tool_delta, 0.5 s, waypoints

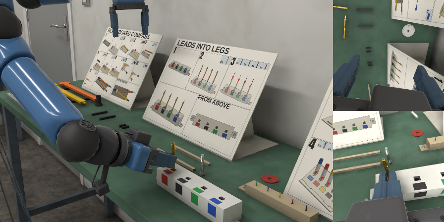R 5 349 743, 73 42 54, 60 0 -80, 4. L -119 127 1260, 4 100 -1, 90 -3 44, 94. Base. Camera 416, 0 30 95, 100 0 0

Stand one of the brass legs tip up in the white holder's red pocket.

R499499499500500500518
